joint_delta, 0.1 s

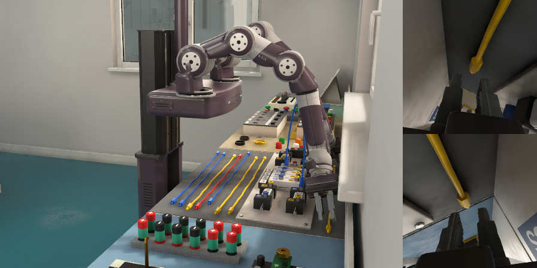R joints -3 67 36 62 -89 44 3, 501 -323 39, 20 -68 -70, 96 -1 28, 21. L joints -10 59 59 39 -76 47 -7, 500 269 40, 22 68 -70, -96 0 -29, 21. Torso joints 835. Base. Camera 519 -1537 559, -30 92 -23, 95 31 0

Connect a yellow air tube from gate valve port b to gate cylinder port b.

R499503500497498502500500 L499504497498502501499500 B500500500
